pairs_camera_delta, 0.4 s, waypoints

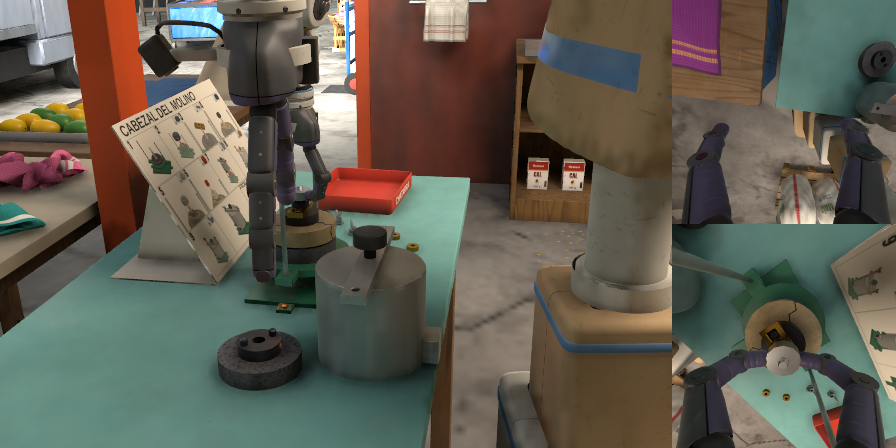R -57 -40 1177, 3 93 36, -67 -24 70, 28, tips 0 -24 130, 0 21 130. L -45 -3 553, 3 93 36, 3 -36 93, 126, tips 0 75 146, 0 -74 147. Base. Camera 522, -3 -93 -36

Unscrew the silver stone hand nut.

R: position x=+0 y=-1 z=+0 rotation rx=-0.2 ry=+2.5 rz=+1.3 grip=-1 thumb thumb_x=+0 thumb_y=-1 thumb_z=+0 index index_x=+0 index_y=+1 index_z=+0 | L: position x=+0 y=+0 z=+0 rotation rx=-0.1 ry=+0.0 rz=+0.0 | base forward=+0 left=+0 turn_left=+0.0
